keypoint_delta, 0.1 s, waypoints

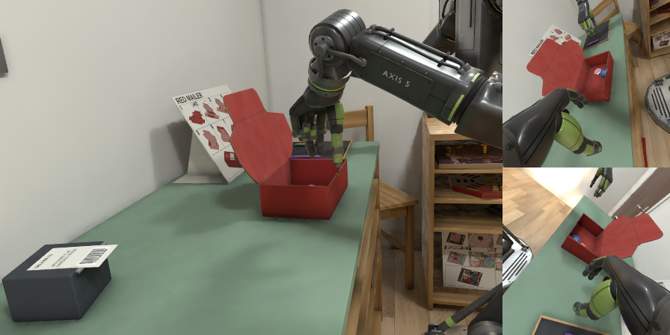R 202 220 1260, 1 100 0, -45 0 -89, 54, tips 15 12 125, 23 81 125, 6 82 126, -10 41 66, -21 39 60. L 118 179 741, 2 100 0, 25 0 -97, 77, tips 14 -1 124, 24 -93 126, 7 -93 125, -10 -41 66, -21 -39 60. Base. Camera 1132, -2 25 97, 100 10 0

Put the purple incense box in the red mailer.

R481527564491500500505501504t500500500i500500500m500500500r500500500l500500500 L500500500498500504501500495t501501500i500500500r500500499l501500499 B500500500
